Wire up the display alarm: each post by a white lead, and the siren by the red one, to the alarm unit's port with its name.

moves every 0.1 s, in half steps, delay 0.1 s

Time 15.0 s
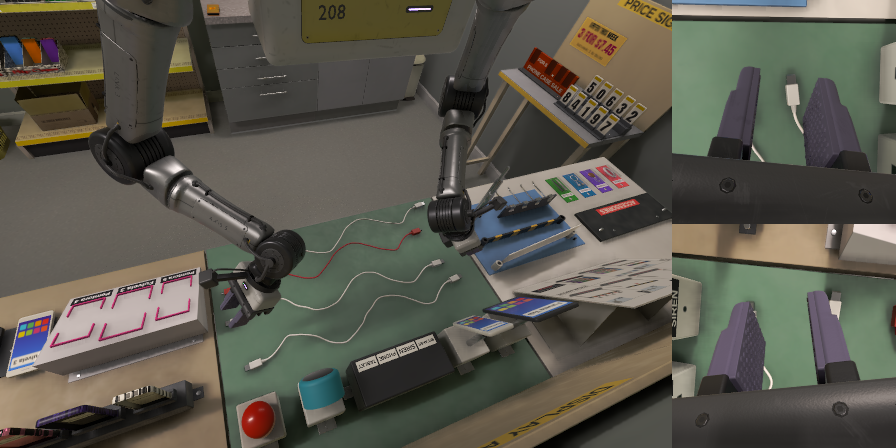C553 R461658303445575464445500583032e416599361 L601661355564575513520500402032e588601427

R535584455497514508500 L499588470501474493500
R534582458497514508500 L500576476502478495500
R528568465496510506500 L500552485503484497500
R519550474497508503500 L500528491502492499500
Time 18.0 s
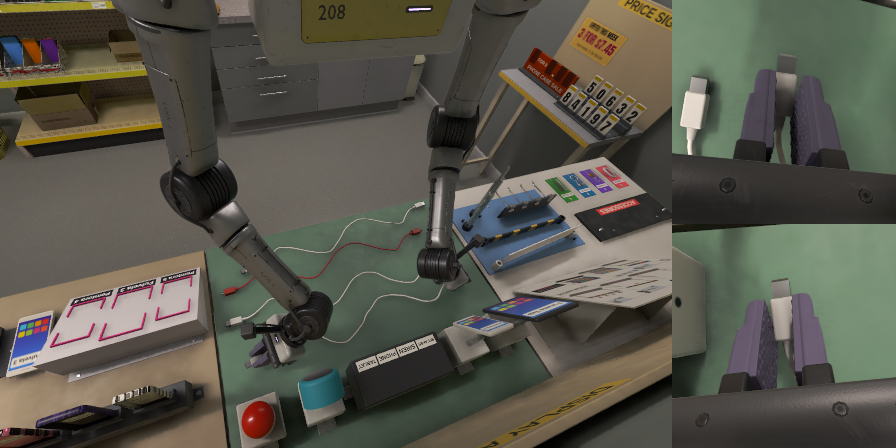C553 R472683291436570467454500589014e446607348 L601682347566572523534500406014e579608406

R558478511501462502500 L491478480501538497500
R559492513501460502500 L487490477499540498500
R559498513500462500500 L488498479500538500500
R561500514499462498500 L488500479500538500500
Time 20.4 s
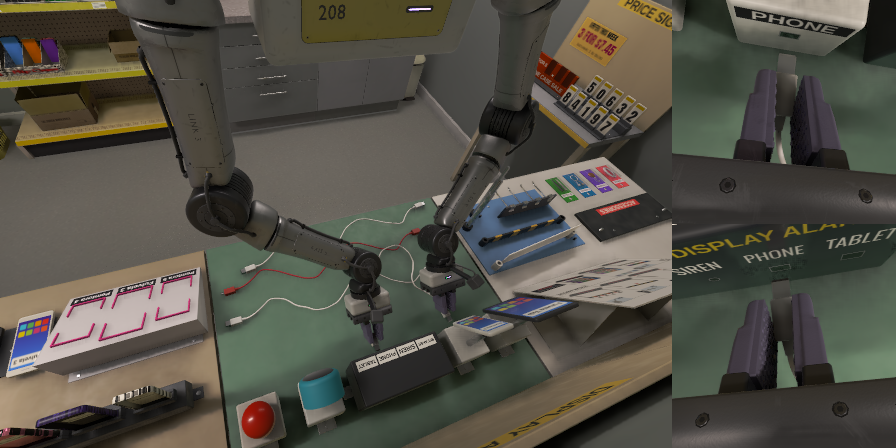C553 R538684302524569432406500467014e458607340 L585683320523571434405500467014e609600404

L503502497
L502500499
hold
hold
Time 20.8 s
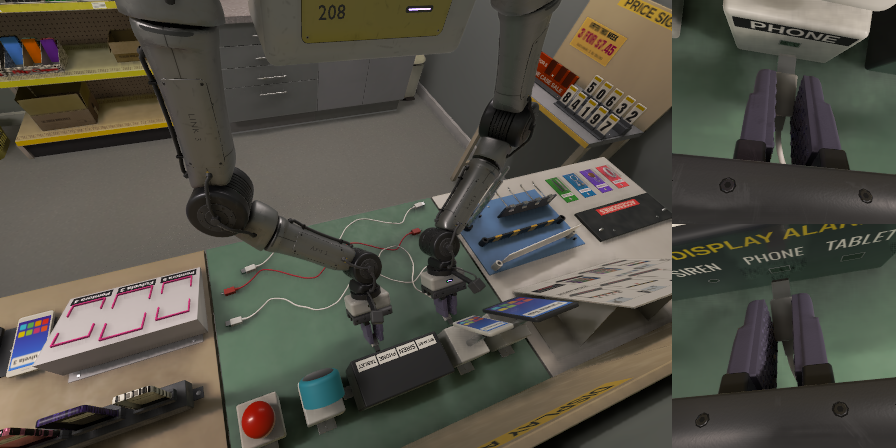C553 R538683302524569432406500467014e458607340 L586683319523571434405500467014e609600404

hold
R500502496 L501500497
R501502493 L503502492
R504500485 L504502485
R505500482 L505500482
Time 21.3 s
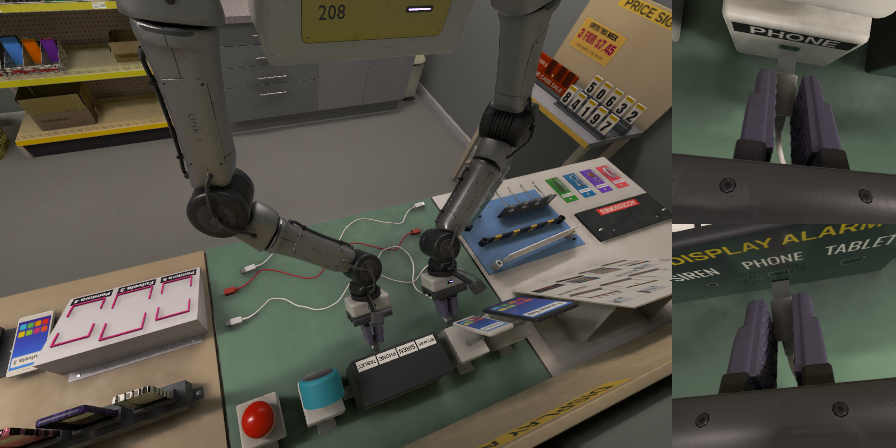C553 R538684301524569432406500467014e459607339 L586684318523571434406500467014e609600403

R506500484 L504498485
R503498488 L504500489
L504500489
hold
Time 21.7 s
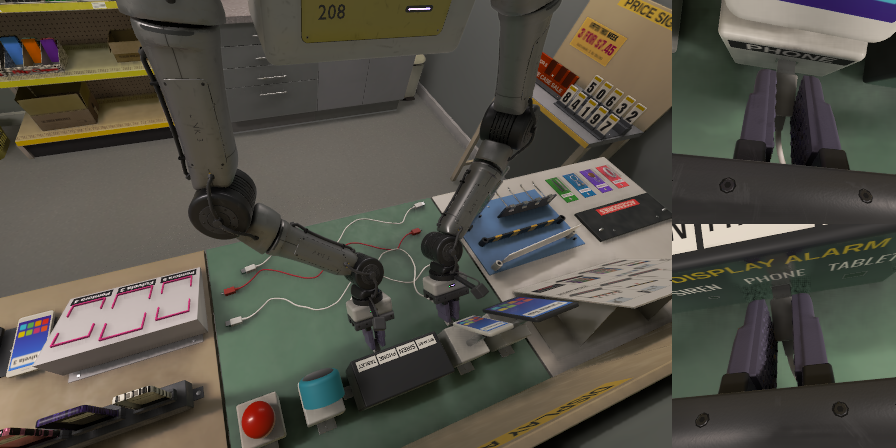C553 R539684299524570432406500467014e460606338 L587684316523571434405500467014e609600401

hold
hold
R504498489 L504498489
R504498485 L505498487
R507498477 L508498479
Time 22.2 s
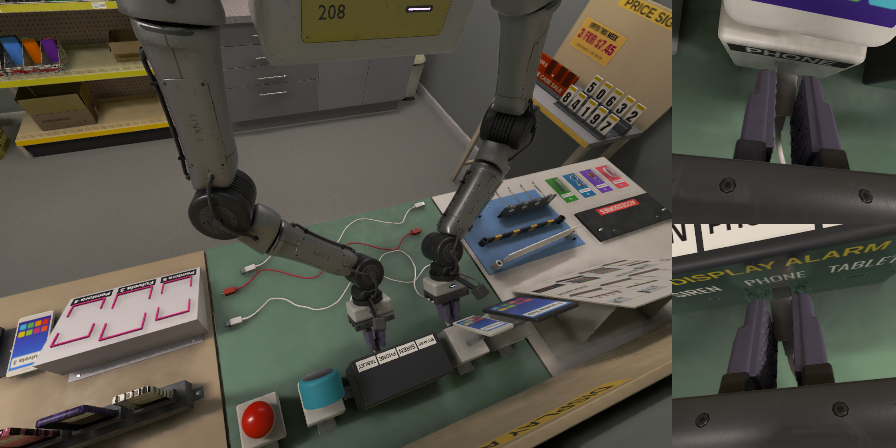C553 R539684299524570432406500467014e460606338 L587684316523572434406500467014e609600401

R509498472 L511498471
R510498469 L512498468
R510498469 L512498468
L511498471
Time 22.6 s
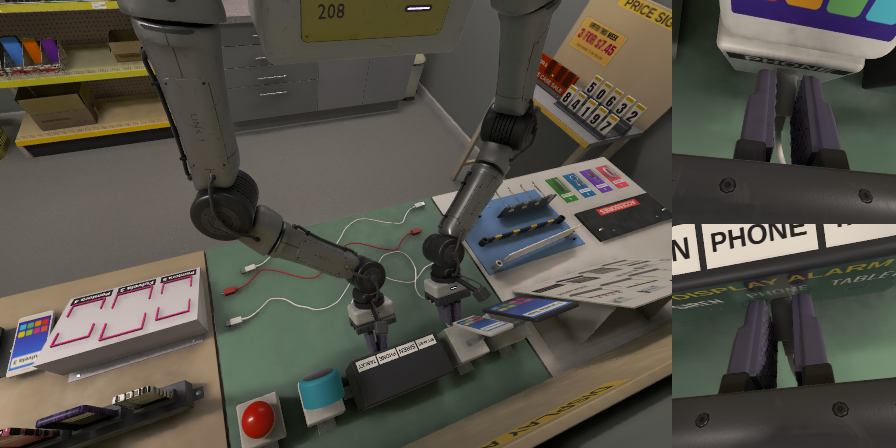C553 R539684297523570433406500467014e461606336 L587684314523572435405500467014e610600399

hold
hold
R506498480 L507498481
R503498488 L504498489
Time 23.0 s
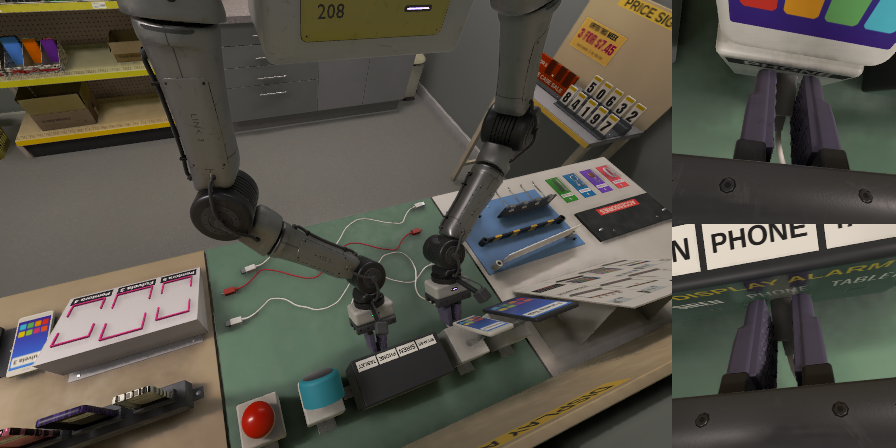C553 R539684297523570433406500467014e461606336 L587684314523572435405500467014e610600399

R500498496 L503498497
R498498501 L499498503
R497498503
hold
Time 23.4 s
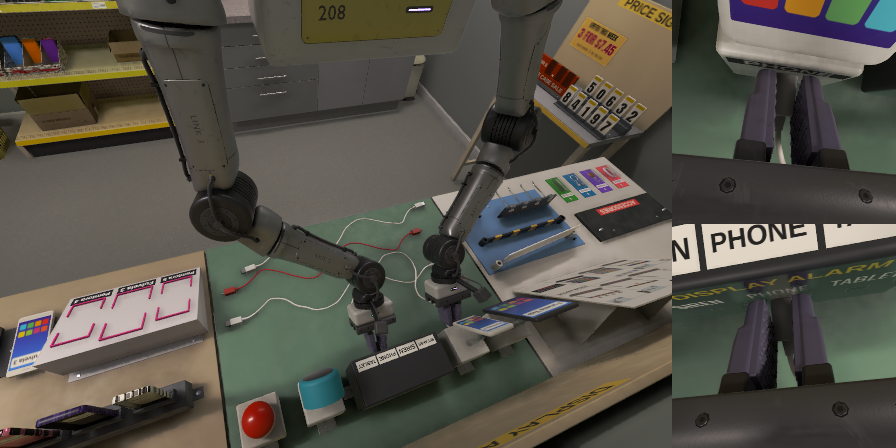C553 R539684297524570432406500467014e461606337 L587684314523572434405500467014e610600400

hold
R499498503498500501511 L499500503498500501511
R498500501 L501500502
hold
R498498501500502500500 L498498501
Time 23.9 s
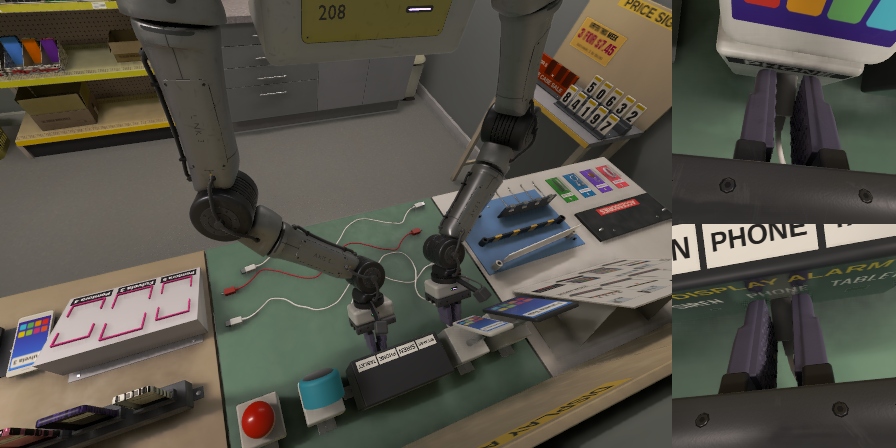C553 R539684297524569432406500467014e461606337 L587684314523571433405500468018e609600400

R498494505 L497494503
R498486510 L496486511
R490470522 L493472523
R481456531500504500500 L490458535502496499500
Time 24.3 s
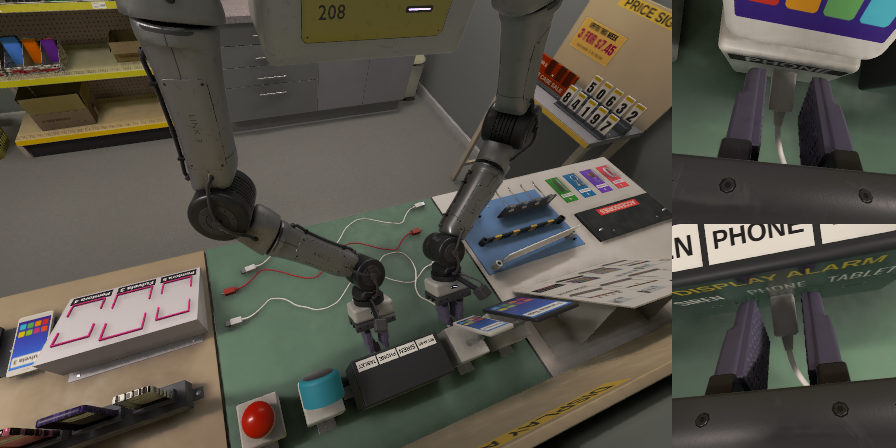C553 R539682298523569432405500468025e459606338 L587682315523571433405500467025e610600402

R465458534500514500500 L491456544500486500500
R450466530500522500507 L496464544500476500507
R437480520500530500500 L501480539499470498500
R430492510500538500500e470500525 L504492533499464498500
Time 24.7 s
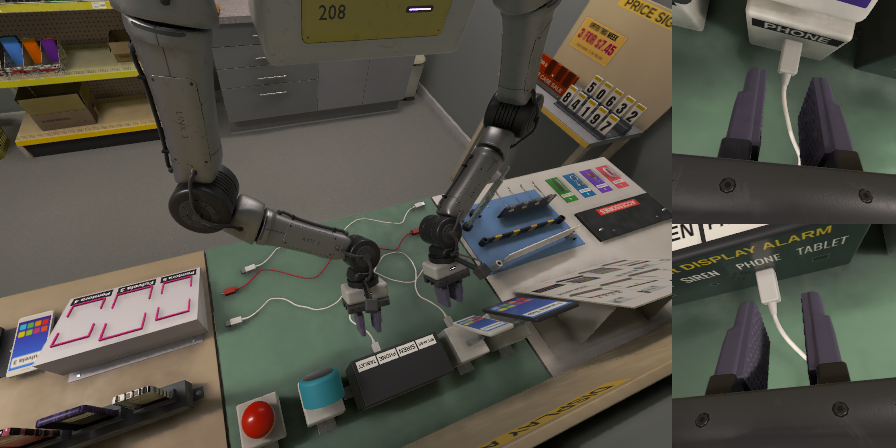C553 R532673305517570430403500476025e450607342 L585673324529571436409500458025e612598410

R429498504500540500500 L505498531500460500500
R430500506500540500500 L507500530500460500500
R428502507501540502500 L506502532499462498500
R429502508501538502500 L507502534499462498500
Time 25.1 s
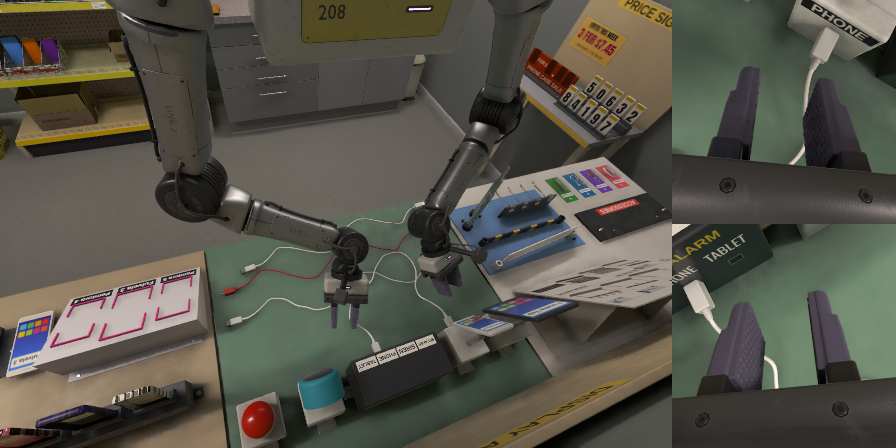C553 R516672307497570429400500505032e443607348 L587672331546571447425500434032e605600415

R429500508500538500500 L506500532500460500500
R429500508500540500500 L506500532500460500500
R431500508500540500500 L504500533499462498500
R431500508500538500500 L504500533499462498500
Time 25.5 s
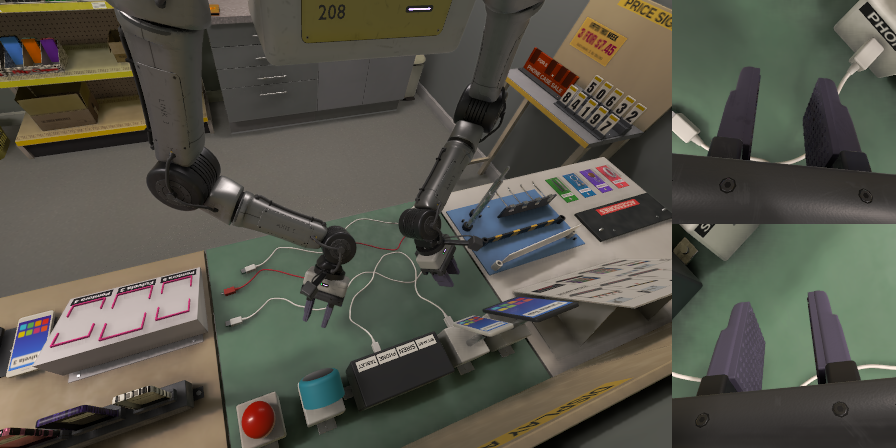C553 R501672309476570433406500534032e439607354 L588672338560571463447500415032e597602419

R431500508500538500500 L504500533500460500500
R432502509500538500500 L504502533500460500500
R433508511502538499500 L504508533500462500500
R430512510500540500500 L503516536502462499500
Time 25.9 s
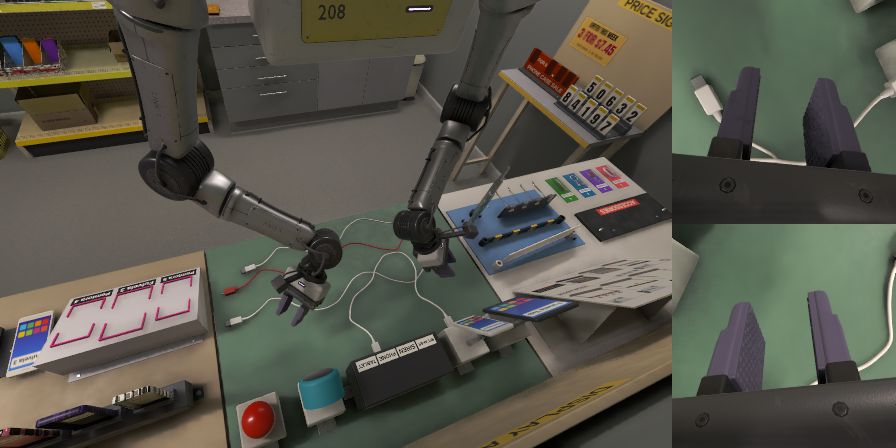C553 R485673310458571443420500560032e434606359 L589672346568571482474500403032e589604420

R430518510500540500500 L502520534502462499500
R432522509500538500500 L502524532499462498500
R433524511500538500500 L502526534499460498500
R434524510502538499500 L501524535500462500500
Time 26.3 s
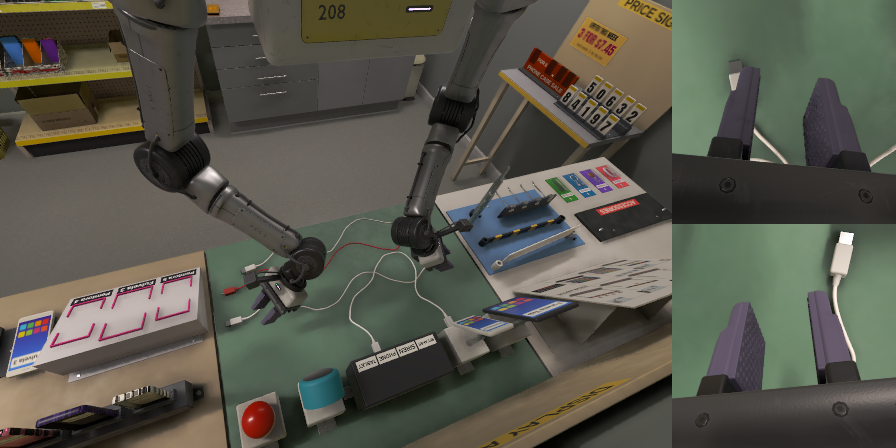C553 R470676313443571458441501581032e431605363 L590677353571570502503500400032e581605420

R441522510502534499500 L500520529500468500500
R451516507500530500500 L499516522500474500500
R468510506500518500500 L501510513500484500500
R486504504500508500500
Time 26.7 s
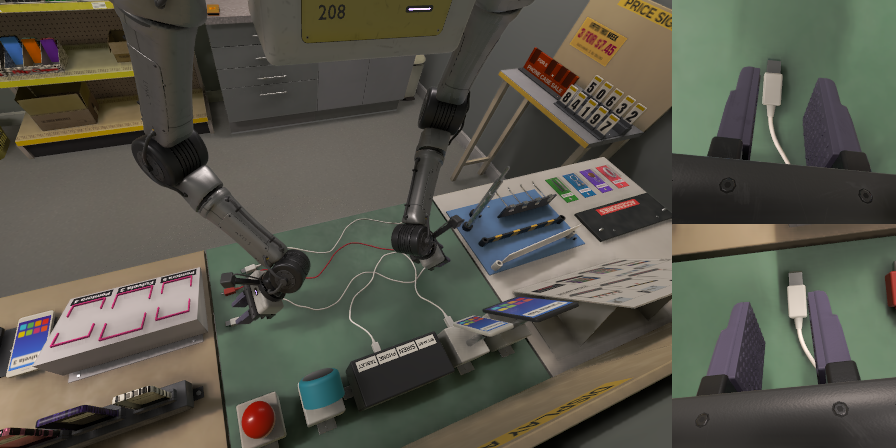C553 R456681315434571476466500594032e430604365 L590682360568570521529500404032e574606418

R496502502
L500500500500500500500
hold
hold
R500502500 L500502500
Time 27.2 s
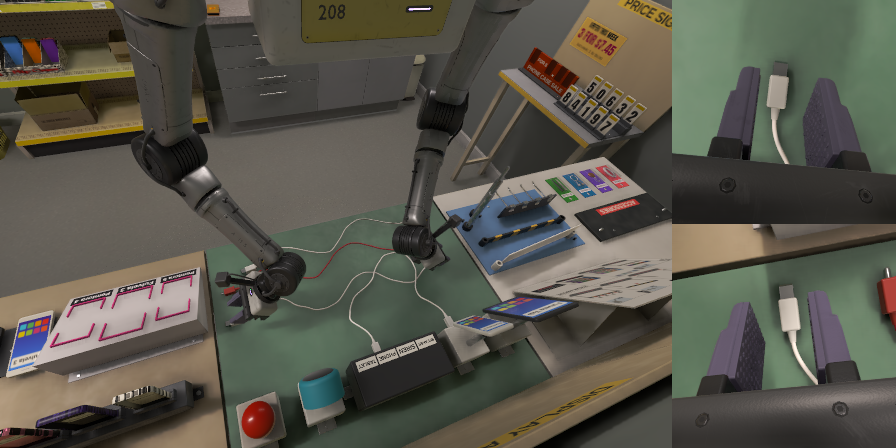C553 R455682315434571477467500595032e430604366 L590682360568570522531500405032e574606418

R499508498 L503506501
R497518497 L504518500500498500500
R495528498 L507528501
R495534498 L504536500500498500500
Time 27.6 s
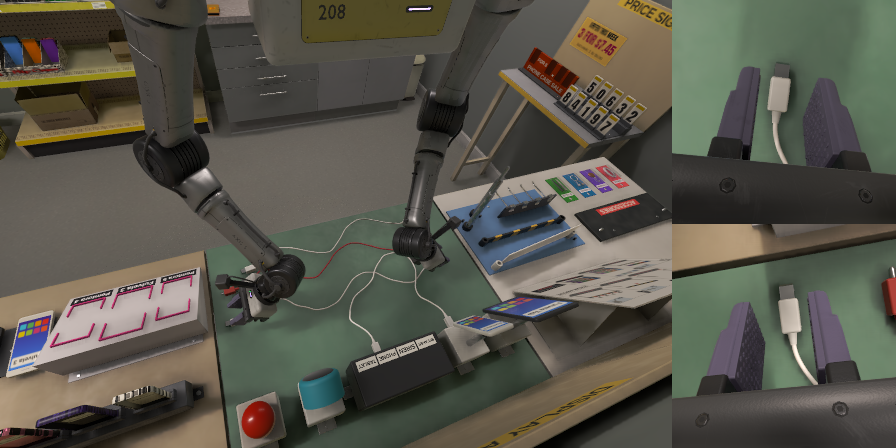C553 R454685315434571477467500595032e430605365 L591685361568570522531500405032e574606417

R497538499500502500468 L503538501500498500468
R500532500 L500530500
R500522500 L500520500
L498512501
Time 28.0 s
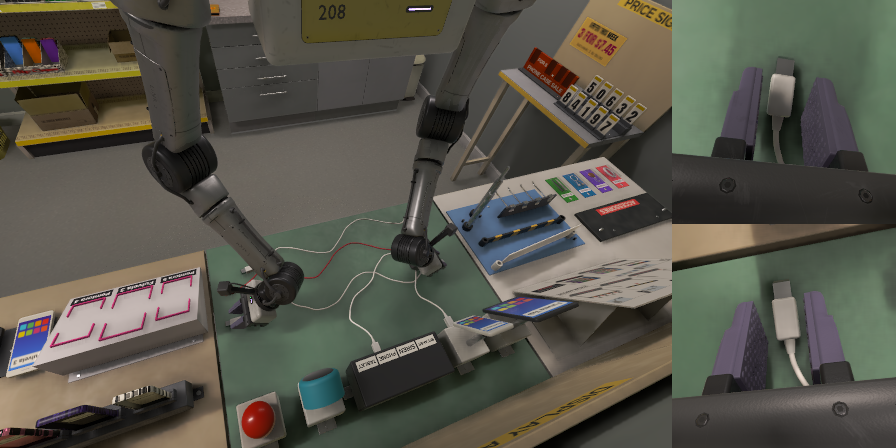C553 R454692315433571477468500595023e435606363 L591692361568570523532500405025e573607412

R500504500
hold
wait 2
R499496498 L499496498
R499486498500498500500 L499488498
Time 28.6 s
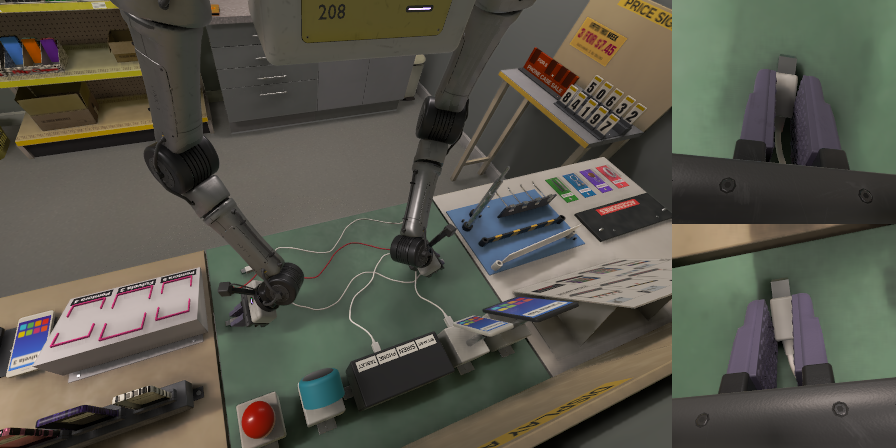C553 R454693315433571478468500595014e435606362 L591693361568570523532500405014e573607411

R502466499500496500500 L499466498500504500500
R507450497500492500500 L497448493500508500500
R516442492500482500500 L490442483500518500500
R526444484500474500500 L484444470502528499500
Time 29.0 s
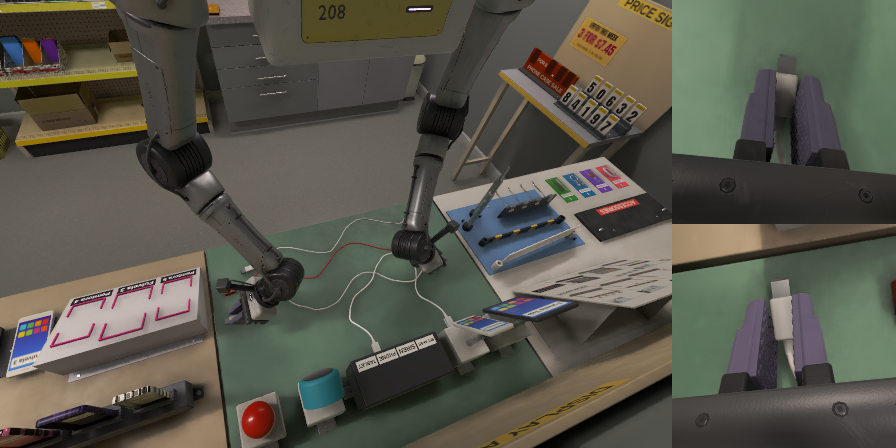C553 R455686314435571475465500594014e431605364 L591686360568570521530500404014e574607416

R531460481501466502500 L479460464502534499500
R535478480501462502500 L475478461500538500500
R536492479500462500500 L474492459500540500500
R539498480499462498500 L474498459500538500500
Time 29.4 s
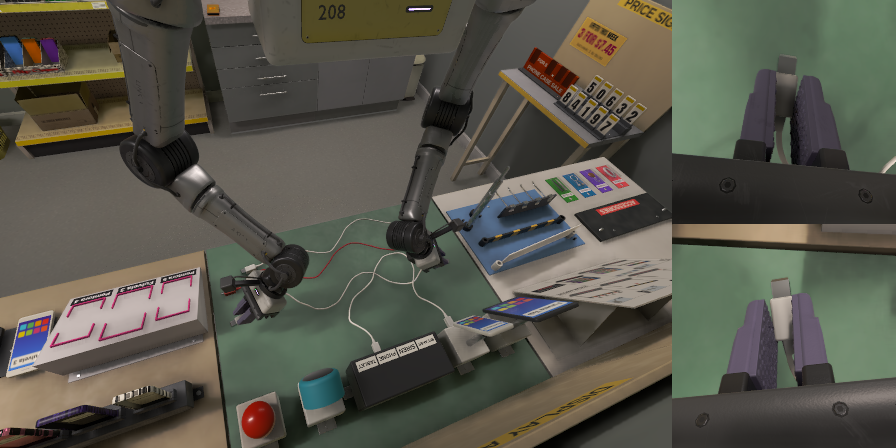C553 R461677311442571461444500583014e426603363 L586677353571570504505500400014e578606418

R539500480500460500500 L474500459498538501500
R537500481500460500500 L473500460498540501500
R537500481500462500500 L474500457500540500500
R539500480500462500500 L474500457500538500500
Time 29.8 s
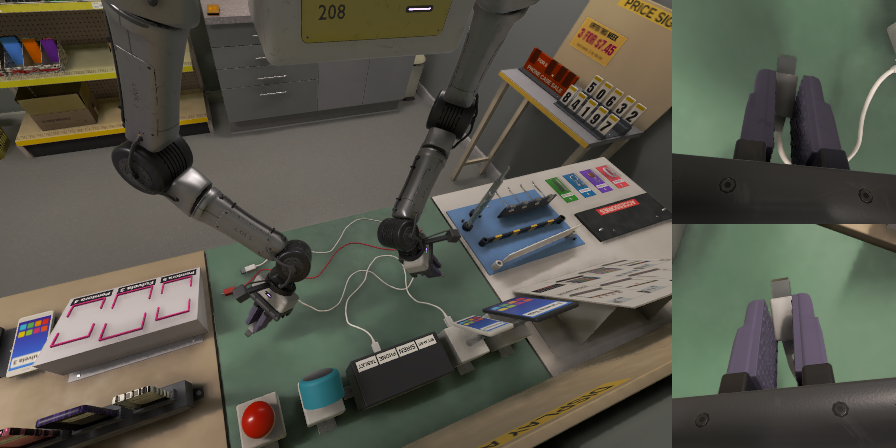C553 R470677306456571445422500562014e424603358 L580677344569570483476500403014e581606416

R540500482500460500500 L473500460500538500500
R538500482499460498500 L471500461500538500500
R538500482499462498500 L471500461500538500500
R540500482500462500500 L471500461500540500500
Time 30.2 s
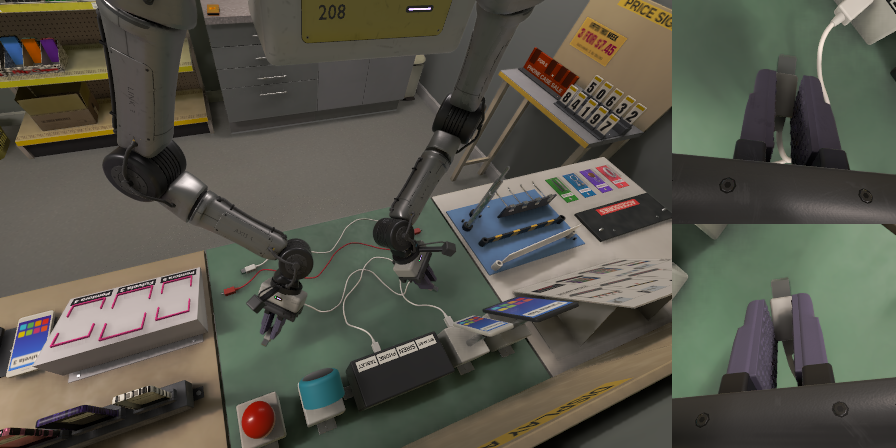C553 R479677302477571434406500533014e423602352 L573677333560570461446500416014e586606411

R541500483500462500500 L471500461500540500500
R539500484500460500500 L471500461498538501500
R538500482500460500500 L471500461499538503500
R539502484500462500500 L471502461501538502500
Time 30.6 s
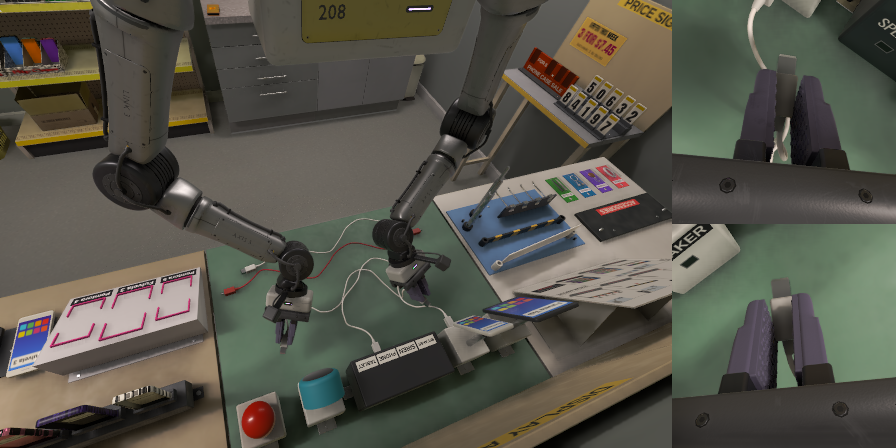C553 R487677299494571430400500508014e422601347 L568677326548569447426500433014e589606408

R542506485500462500500 L471506461500538500500
R537510485502462499500 L472512462500538500500
R534518482502468499500 L477520464500532500500
R528524479500476500500 L485526467500522500500
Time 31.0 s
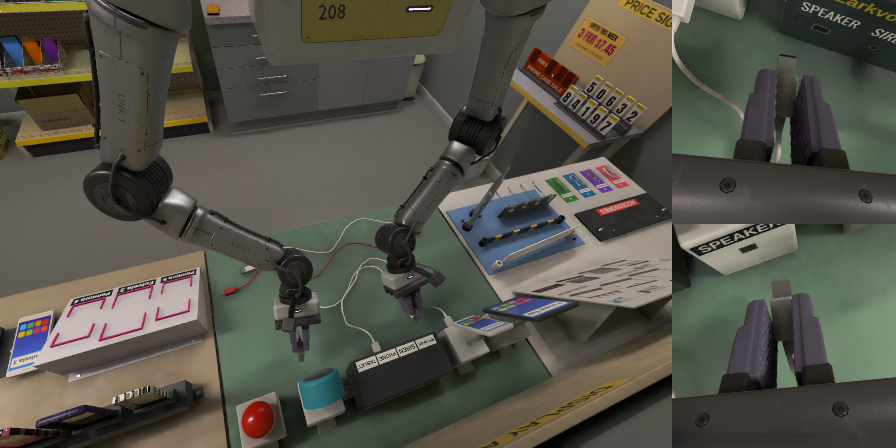C553 R496678295515571431402500479014e422600340 L561678317531570435410500457014e593606401

R520524482500486500500 L495524474501512502500
R510518482500494500500 L502516481
R508510488 L503508488
R504504489 L503504492500500500500
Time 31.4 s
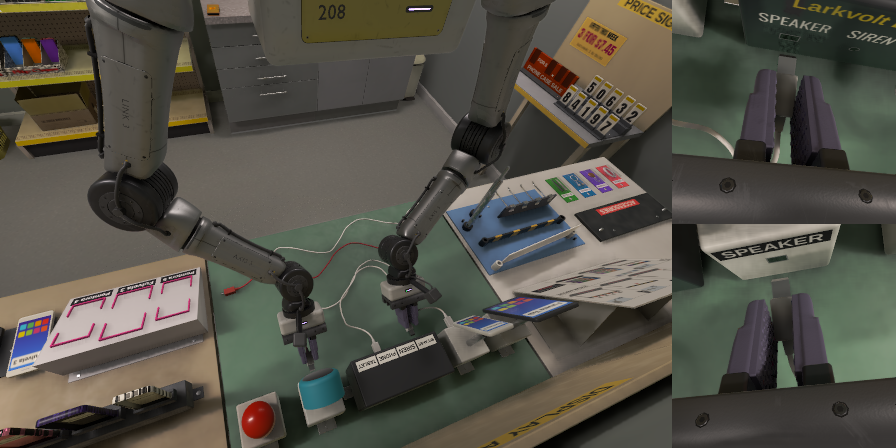C553 R500683291523571433405500467014e426600336 L560683311523570432406500467014e593606395

hold
hold
L500500500
hold
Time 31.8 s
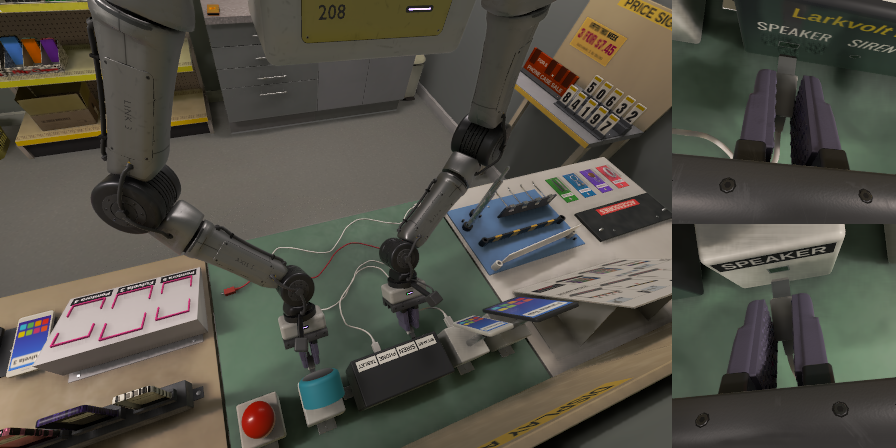C553 R501683290523571433405500467014e427600336 L560683310523570432406500467014e593606394

hold
R501502497 L501500497
R503502492 L501500493
R505500487 L504500485
R505500482 L507500481
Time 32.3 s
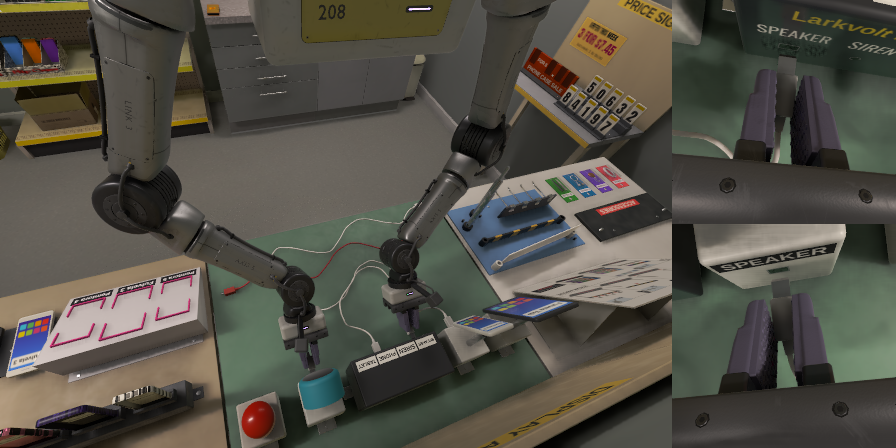C553 R501684289523571433405500467014e428601335 L560684309523570432406500467014e593606394

R506500484 L506500484
R504498489 L503498488
R502500490 L502498490
hold
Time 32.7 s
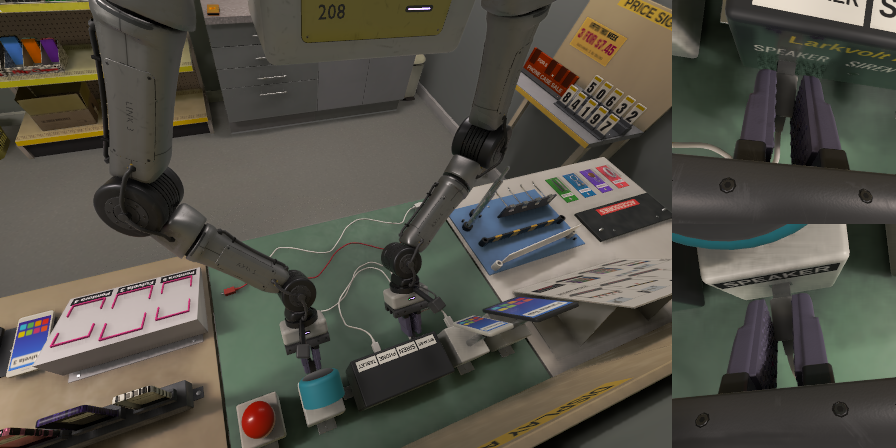C553 R502684287523571434405500467014e429600334 L561684307523570433406500467014e593606391

hold
hold
R502498490 L503498492
R505498487 L503498488
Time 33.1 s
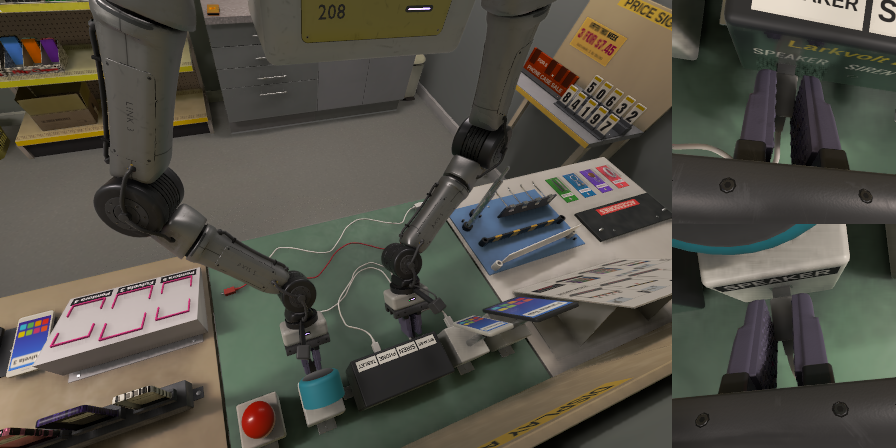C553 R502684286523571434406500467014e429600334 L561684307523570433406500467014e593606391

R508498479 L507498481
R509498472 L508498474
R510498469 L509498472
R509498467 L509498472
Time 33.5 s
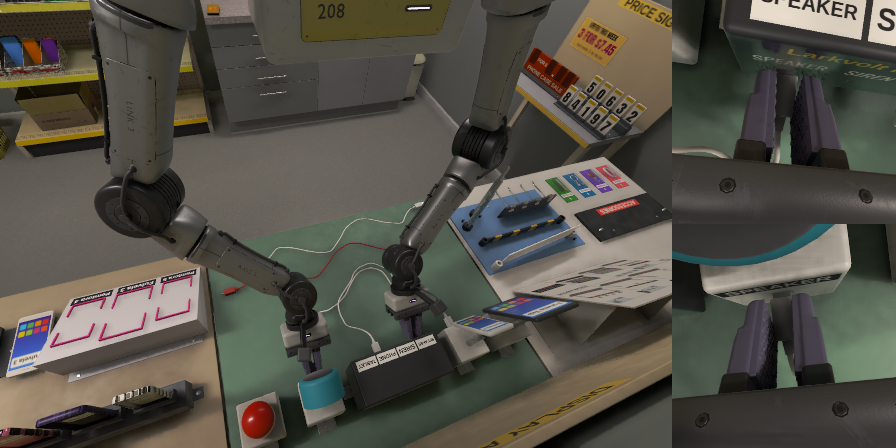C553 R502684285522572434405500467014e430600333 L562684306523571433406500467014e593606390

hold
R508498474
R508498474
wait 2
R507498481 L506498484
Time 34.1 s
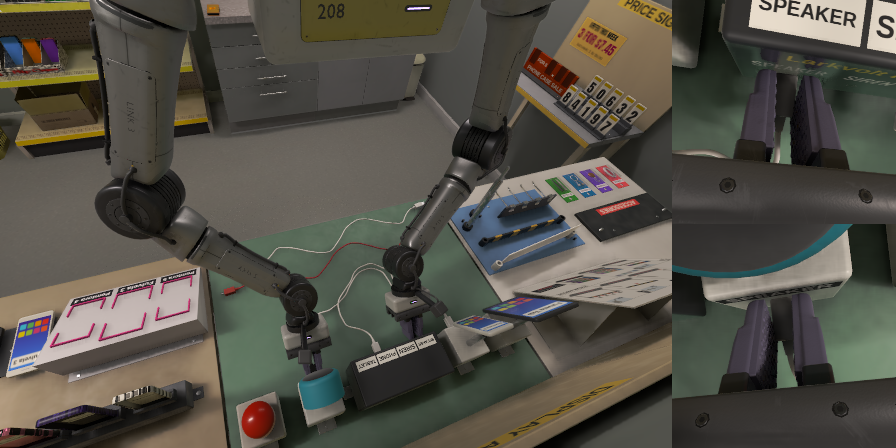C553 R502684285522572434405500467014e430600332 L562684305523571433406500467014e593606389

R503498488 L504498489
R500498496 L500498496
R498500501 L498498501
R499500503
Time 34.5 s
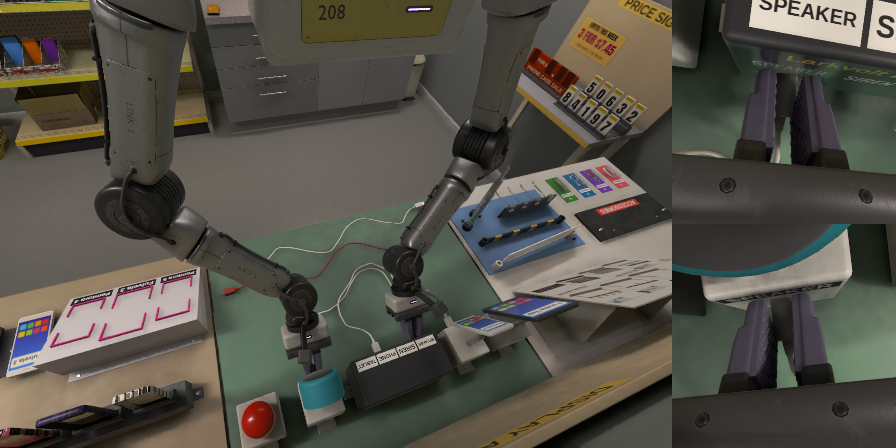C553 R502684285523572434406500467014e430601333 L562684305523570433406500467014e593606390

L499498503
hold
hold
R498500501500500500511 L498498501498500501511
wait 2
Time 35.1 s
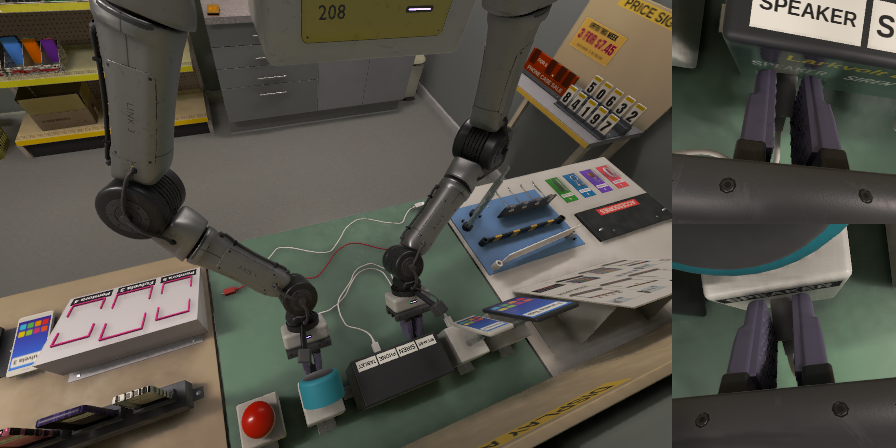C553 R502684285523571434405500467014e430601333 L562684305523570433406500467014e593606390

R500498500 L498498501499500498500
R499494503 L497494503
R498486510 L499488512
R491470524 L494470525
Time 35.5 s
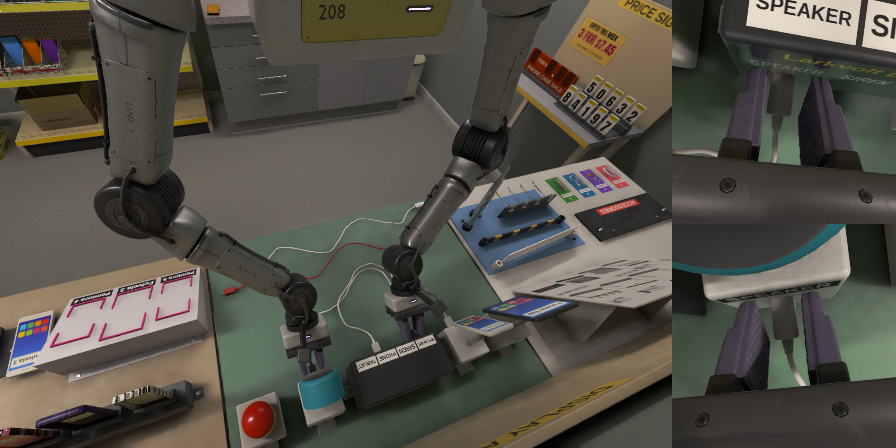C553 R502683285523571434405500467025e428600333 L561683306524570432406500467025e593606392

R484458536500504500500 L492458539500496500500
R472458544500514500500e458490519 L496458553500486500500
R464464547500524500507 L504464562500476500507
R457478544500532500500 L512478565500470500500
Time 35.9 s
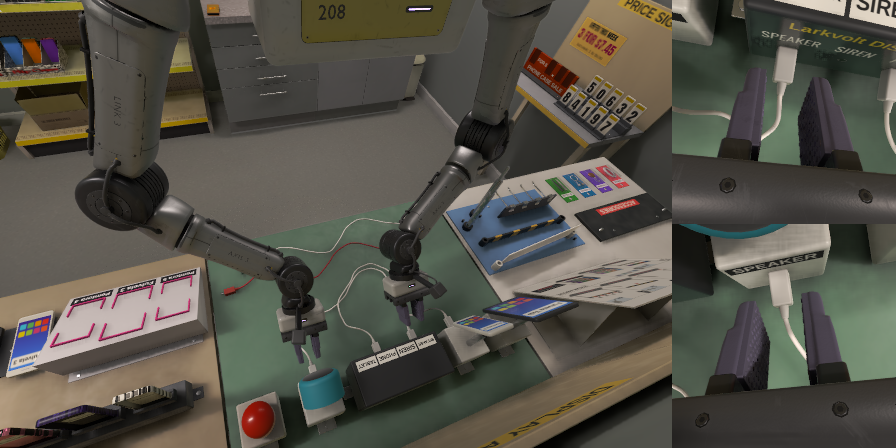C553 R499675292520571433404500472025e422598336 L560675313527570434407500463025e596605399

R452494540500536500500 L517492565500464500500
R453500537498538501500 L519500561499460498500
R454500539498540501500 L519500561499460498500
R452500540500540500500 L519500561500460500500
